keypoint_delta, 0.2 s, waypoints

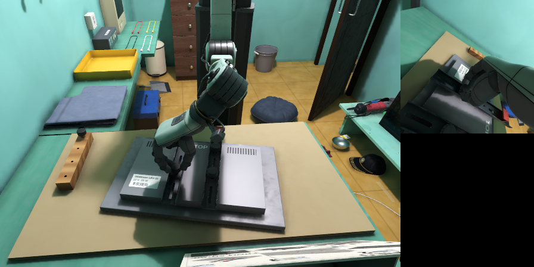R -70 488 476, 0 100 0, -99 0 12, 19, tips 18 37 148, 31 75 150, 8 74 149, -13 52 68. Base. Camera 595, -1 62 78, 100 1 0

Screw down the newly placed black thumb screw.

R500500500505500510495500490t501500500i500501500m500501500r500500500 B500500500
